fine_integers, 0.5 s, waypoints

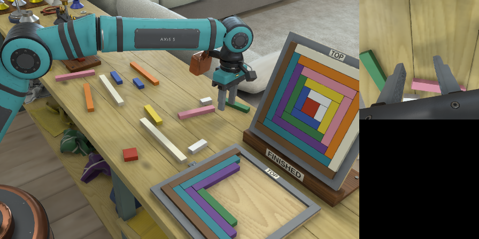R 901 -279 73, -6 -2 -100, -94 -32 7, 42. Base. Camera 329 -1047 719, 37 71 -60, 88 -47 -1
90149,-27873,7329,25078,-17966,-587,4248,0,0,0

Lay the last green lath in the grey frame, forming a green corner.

97639,-22515,4763,26058,-17471,-76,4248,-20,20,0
